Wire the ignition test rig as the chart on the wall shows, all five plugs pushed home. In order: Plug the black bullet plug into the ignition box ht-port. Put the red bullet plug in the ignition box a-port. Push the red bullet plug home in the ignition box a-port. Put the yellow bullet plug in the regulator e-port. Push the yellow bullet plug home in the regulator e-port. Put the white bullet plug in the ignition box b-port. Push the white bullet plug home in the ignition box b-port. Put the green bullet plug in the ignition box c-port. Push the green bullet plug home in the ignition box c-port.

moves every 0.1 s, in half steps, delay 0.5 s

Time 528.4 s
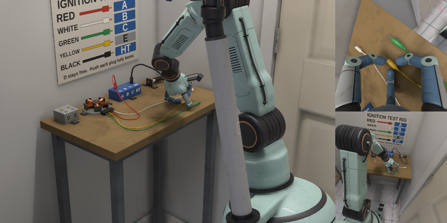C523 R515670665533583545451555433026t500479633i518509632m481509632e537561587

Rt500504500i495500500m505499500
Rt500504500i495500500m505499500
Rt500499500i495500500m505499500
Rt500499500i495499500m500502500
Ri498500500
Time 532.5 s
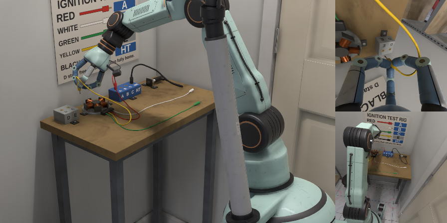C523 R420644629444578471432437462006t500491630i511504633m489504633e521570596

hold
hold
hold
R499510502
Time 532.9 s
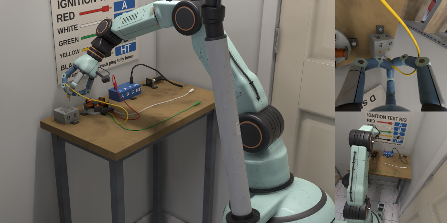C523 R414649630444577470432436464005t500492629i512504633m489504633e516575599

R499518504
R499522504
R499522504
R495516502
R493510502
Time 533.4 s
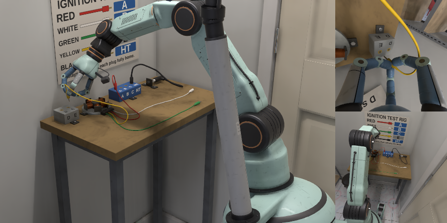C523 R414649630443577470433436464005t500492629i512504633m489504633e516575599

R494506500
R494506500
R496506501
hold
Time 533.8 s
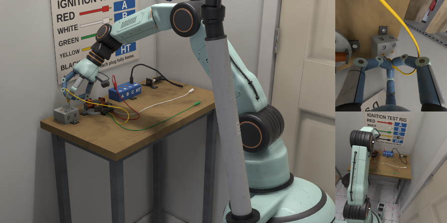C523 R413654631443577470433436464005t500492629i512504633m489504633e514577601

R501504503501500496500
R503504503503500492500
R505504504503500491500
R505506504505500491500
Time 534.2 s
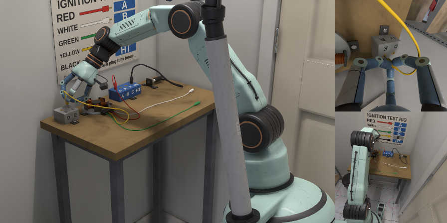C523 R412655631443577470433436464005t500492629i512504633m489504634e513578601

R504508501505498491500
R502510501503498492500i489496493
R500514500503500492500
R500514500
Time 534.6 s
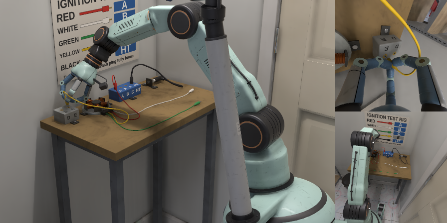C523 R412655631445578470431438463005t500493629i511504633m489504634e513578601

R500510500501500496500
Rt500501500
hold
hold
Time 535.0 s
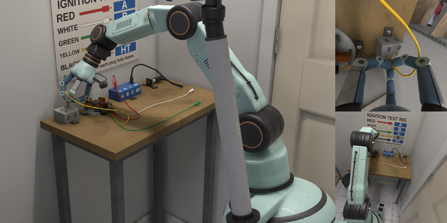C523 R413657632451582473427443461005t500493629i512504633m489504633e511579601

hold
hold
R500504500501500496500i490496493m510496493
R500500500503500491500t500496502i495499496m505499496
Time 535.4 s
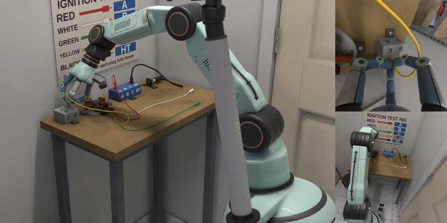C523 R413657632452584474426445460005t500493629i511505633m489504633e511579601

R498494499509500482500t500492503i501502498m499503498
R496486499516500474500t500490503i503504499m496504499
R495482496518500468500t500493502i503505500m496505500
R497484497518500468500
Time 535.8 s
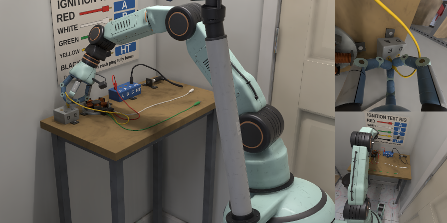C523 R413657632452584474426446460005t500493629i511505633m489504633e511579601

R498490499511500481500m499501500
R500496500505500493500i502501500
Ri501500500
hold
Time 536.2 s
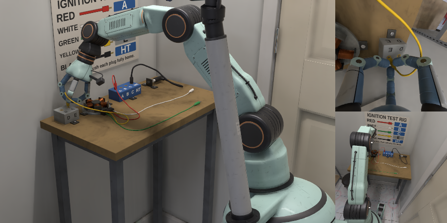C523 R413655632466592481419461456014t500485632i513507632m487507632e506582599

Ri499499500
hold
hold
hold
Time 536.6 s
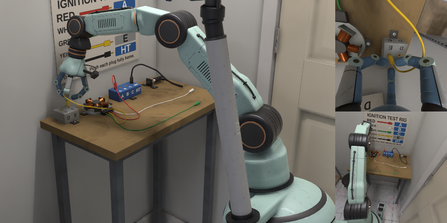C523 R413654632477597488415474454019t500483633i515509632m485509632e503584598

Rt500505500i496498500m504498500
hold
R500502500t500505500i496498500m504498500
Rt500504500i496498500m504497500
Rt500504500i496498500m504497500
Rt500505500i496498500m504497500
Rt500505500i500499500m501500500
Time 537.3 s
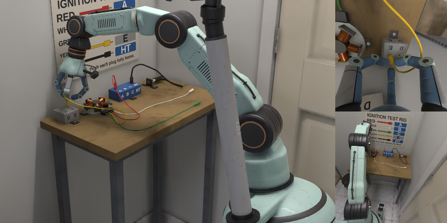C523 R413654632477597488415474454014t500485633i513507632m487508632e503584598

Rt500505500i500500499m500501500
Rt500502498i496498497m504498497
Rt500503497i493496496m507496496
hold
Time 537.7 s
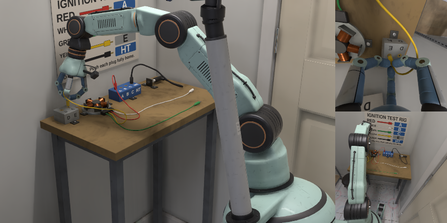C523 R413654631477597488415474454005t500490633i509505633m490505633e503584598

hold
R500504500
R500506500
R500508500
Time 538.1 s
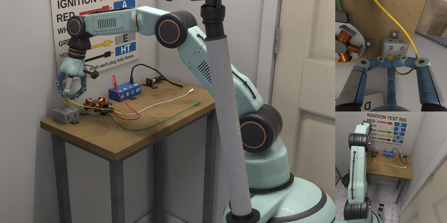C523 R413654632477597488415474454002t500494632i509505633m491505633e503584598

R500512500
R500516500
R500522500
R498526499
R498530499
R500526500
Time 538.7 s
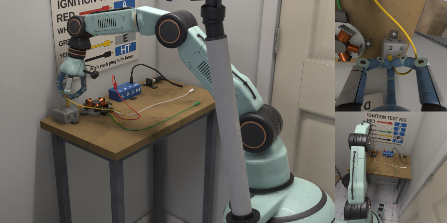C523 R413654631477597488415474454001t500494632i509504633m491505633e503584598

R498528499
R498526499
R498526499
hold
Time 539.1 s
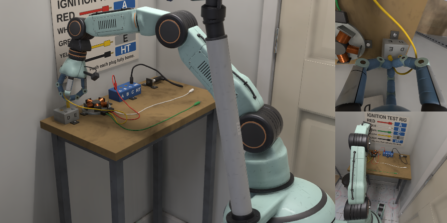C523 R413655631477596488415474454002t500494631i509505632m491505633e503584599

hold
R500514500t500500501i495497498m505497498
R499504502500500500500t500494501i500500499m500500499
R499502502t500487502i507504500m493504500
Rt500486502i509506501m491505501
R500498500t500490501i509506501m492505501
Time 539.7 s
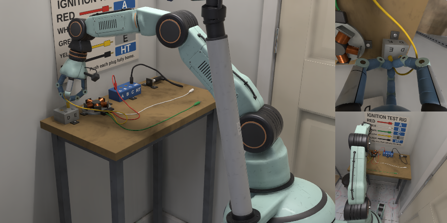C523 R413655631476596488416473454002t500495630i509505632m491505632e504584599

R500492500i505503501
R502480501
R506466502
R516452508
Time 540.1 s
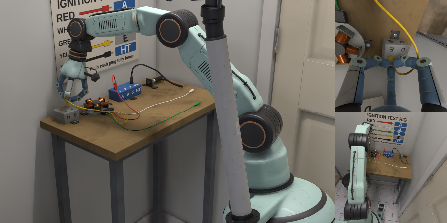C523 R413656632476596488416473454016t500484633i514508632m486508632e504584598

R534444517501500503500
R562444529505498515500
R587446536512496530500
R601460537521496542500
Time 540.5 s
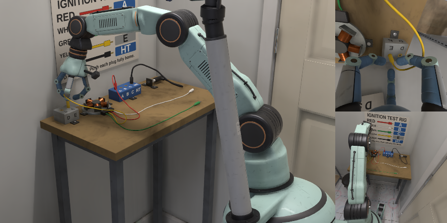C523 R414651632476596488416473454026t500479633i518510632m482510633e505583598

R605478534529496544500
R610488538538496535500
R615492542548500520500
R612496543553502500500
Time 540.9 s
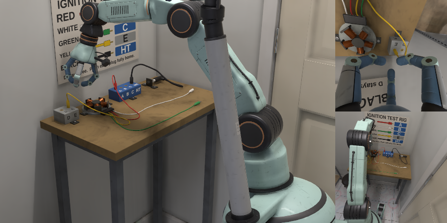C523 R423641637468594491419468452026t500479633i519511633m482511633e513576597

R610500544555504484500
R597504544548506473500
R587506542540508466500
R576510543533508461500
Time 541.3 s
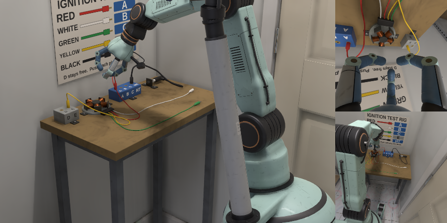C523 R446635646442580511431459440026t500479633i519511633m482511633e540559583

R575510544530506458500
R583512554525506449500
R587518559519508443500
R589524566509508440500
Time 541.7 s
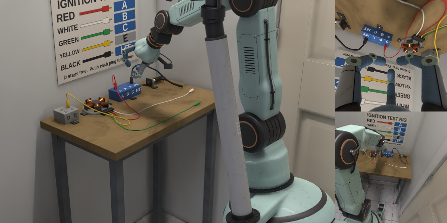C523 R472635657455577546426496433026t500479633i519511633m482511633e554555569

R589526571497508437500
R588532573484508439500
R585540571475506446500
R567554561478504460500
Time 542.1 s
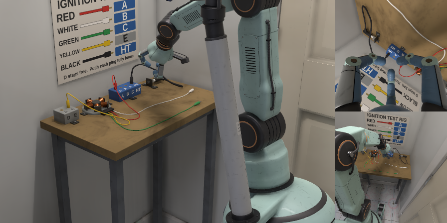C523 R488638667479578559428529437026t500479633i519511633m482511633e554555569

R546562544486502474500
R525556526493502485500
R510544514
R502522505
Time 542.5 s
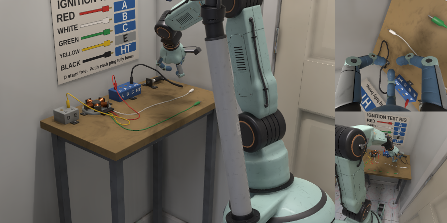C523 R511646683520583552447554435026t500479633i519511633m482511633e542559584

hold
R500500500
hold
hold
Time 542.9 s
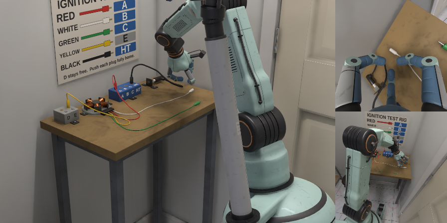C523 R518657689531583546453555431026t500479633i519511633m482511633e536564594

R503506503
R507512509500498500500
R513520516500494500500
R517524519501492498500
R517528517501492498500
R515532516500494500500
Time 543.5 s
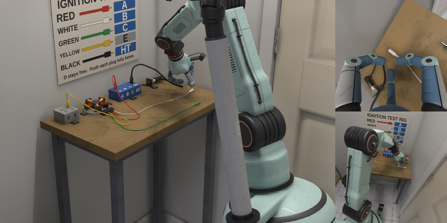C523 R518658689531583546453556431026t500479633i519511633m482511633e536564595

R512530513
R506524506500498500500
R502518501
R500512500
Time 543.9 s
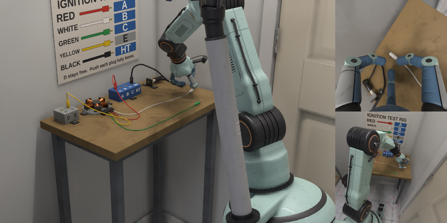C523 R521663693530583547457556429026t500479633i519511633m482511633e535565598

R500508500
Ri499501501
hold
hold
